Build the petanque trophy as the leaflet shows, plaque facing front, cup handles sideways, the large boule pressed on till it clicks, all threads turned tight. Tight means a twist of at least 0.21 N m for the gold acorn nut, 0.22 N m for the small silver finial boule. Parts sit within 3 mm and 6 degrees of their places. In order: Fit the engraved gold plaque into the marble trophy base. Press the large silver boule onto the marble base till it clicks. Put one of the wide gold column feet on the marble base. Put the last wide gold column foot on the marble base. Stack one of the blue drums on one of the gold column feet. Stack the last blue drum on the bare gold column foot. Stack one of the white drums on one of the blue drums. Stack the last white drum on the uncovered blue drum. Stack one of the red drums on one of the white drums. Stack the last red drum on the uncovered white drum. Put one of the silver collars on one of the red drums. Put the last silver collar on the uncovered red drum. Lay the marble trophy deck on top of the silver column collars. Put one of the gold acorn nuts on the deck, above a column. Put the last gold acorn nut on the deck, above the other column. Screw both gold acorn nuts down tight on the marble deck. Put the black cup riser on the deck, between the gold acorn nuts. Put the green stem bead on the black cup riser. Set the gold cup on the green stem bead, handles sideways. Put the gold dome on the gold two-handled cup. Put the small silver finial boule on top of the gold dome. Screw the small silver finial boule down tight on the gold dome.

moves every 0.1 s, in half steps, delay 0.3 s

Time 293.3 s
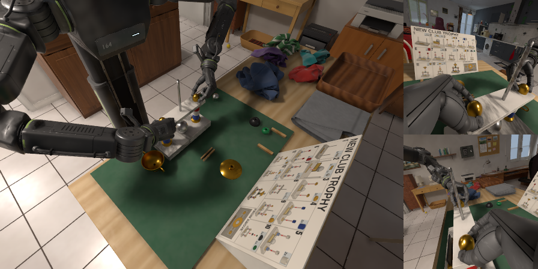C553 R469620358476564573595500531015t512519605i513557606m505537562r492534555l482533550e388569315 L497620391440564452438500578016t513482604i513442606m505463562r492466555l482467550e527562496

Rt503527491i505476489m500500497l501500498 Lt503468489i505529486m500500497r500500497l501500498
Rt503527491i504476489r500500497 Lt505459480i508537476
Rt503529490i505474488m500500497l501500498 Lm500500497l501499498
Rr500500498 Lt505460479i508538475m500500497r500500498l501500498
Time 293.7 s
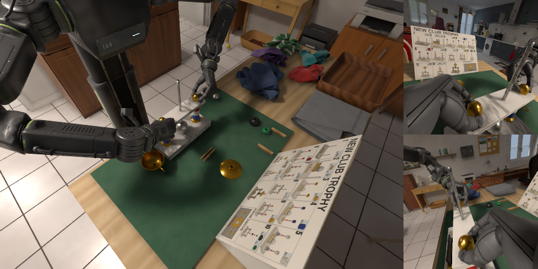C553 R469620358476564573595500531012t513520604i513554605m505537561r492534554l482533549e388569315 L497620390440564452438500578014t513481604i513446605m506463562r492466555l482467549e527562496

Rt503529489m500500497r500500498l500500498 Lr500500498l500500498
Rr500500498l500500498 Lm500500497r500500498l500500498
hold
Rm500500498r500500498l500500498 Lm500500498r500500498l500500498
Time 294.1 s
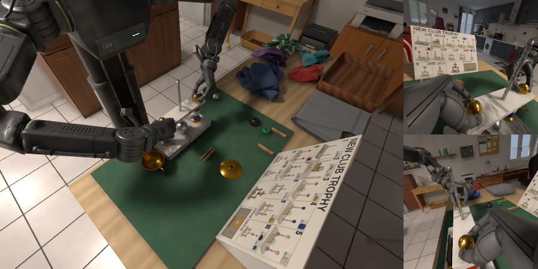C553 R469620358476564573595500531012t513521605i513553605m506537557r492534552l483533547e388569315 L497620390440564452437500578011t512479604i513447605m506463558r492466552l483467547e527562496

Lt507461480m500500498r500500498l500499498
hold
Rm500501498r500501499l500501499
Lm500499499r500499499l500499499
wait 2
R496498501500510500500r500501499l500501499 L500496500500514500500
R496498501500522500500 L502496500500526500500r499499499
R494498501500534500500 L504496497500536500500
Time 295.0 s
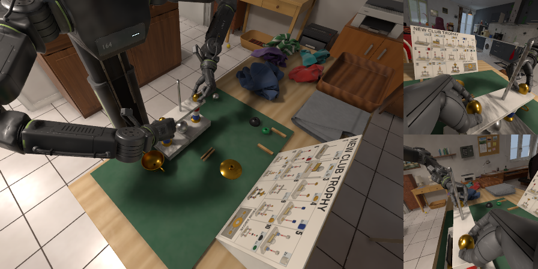C553 R469620358476564573595500531012t513521605i513553605m506538553r492534548l482534543e388569315 L497620390440564452438500578012t513479604i513446605m506462553r492465548l482465543e527562496

R494498501500538500500 L504496497500540500500
R492498501500540498500 L504496497500542500500
R494498501500540498500e456484500 L504496497500542500500
R494500501500542498500t506531487i506469484r499501499 L504496497500544498500e511454436
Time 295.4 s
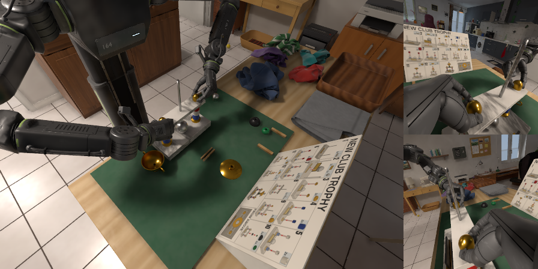C553 R469620358484564575598500520012t512521604i513554605m506538553r492535547l482535543e384569314 L497620390434564460448500585012t513479604i513447605m506462553r491465547l482465543e528558493

R494500503500542500500t507534484i507466481 L504496497500544498500
R494500503500542500500t508537481i508463477 L504494497500544500500t504460479i509537477r500499500
R494500503500542500500t508539479i509461475 L502494498502542500500e505484447
R495500505500542498500 L504496499502530500500
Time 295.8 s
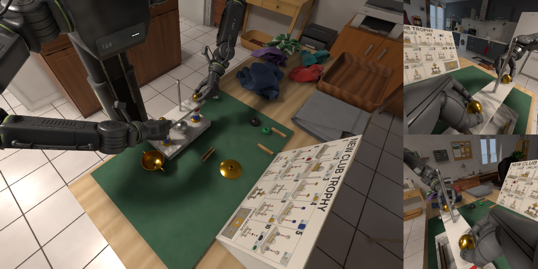C553 R469620358501565576600500499011t511522604i513554605m506538553r492536547l482535542e377567314 L497620390427564475468500595011t514479604i513447605m506462553r491465547l482465543e530550484

R495500505500540498500
hold
R499500504500518498500 L502496502500504500500
hold
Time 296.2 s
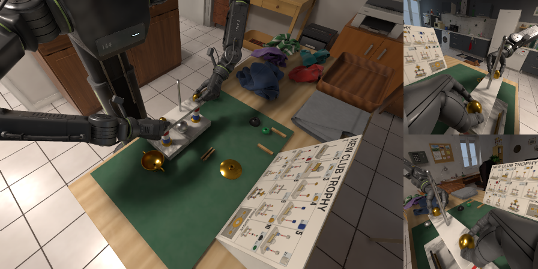C553 R468620358517565574597500478010t511523604i513555606m506538553r491536547l482535542e373562315 L497620390424564490487500599012t515479604i513447605m506462553r491464547l482465543e531548476

R502500502500504500500
hold
R502500502t510537481i509459474 Lt502460479i508538476
hold
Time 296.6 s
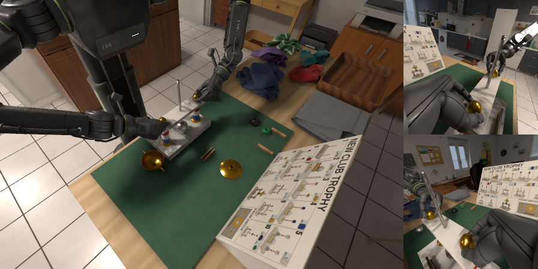C553 R468620358525564572595499468010t510524603i513555606m506538553r491536547l482535542e373557314 L497620390424564492489500599012t515479604i513447605m506462553r491464547l482465543e531548475

R502500502500502498500 L504496501500504500500
R501500504500514498500 L504496499500514500500
R499500506500526498500 L504496497500526500500e502504471
R499498506500536498500e548426495 L504496497500536500500
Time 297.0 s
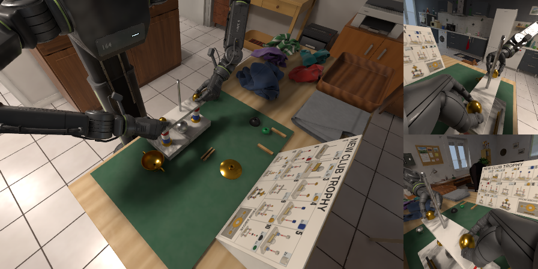C553 R468620358524564573595500468010t510524603i513555606m506538553r491536547l482535542e373557314 L497620390424564492489500599012t515479604i513447605m506462553r491464547l482465543e531548475

R499498504500542500500e540442498 L504496497500542500500e504518457
R496500503498544500500e528470498 L504494497500544500500e499522454
R496500503496544501500t512537480i510460475e520490499 L504494497500542500500e500526458
R498500502496532503500 L504496497500532500500
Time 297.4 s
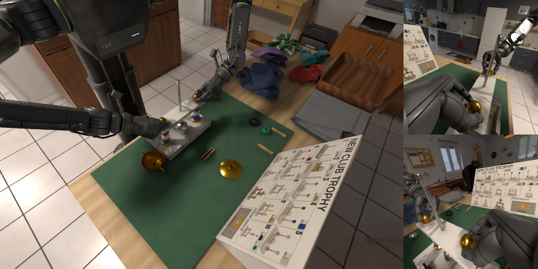C553 R468620358534563570590499457010t510524603i513555606m506538553r491536547l482535542e376551314 L497620390423564502502500600012t514479604i513447605m506462553r491464547l482465543e531548472

hold
R500500502
R500500502500504500500
hold
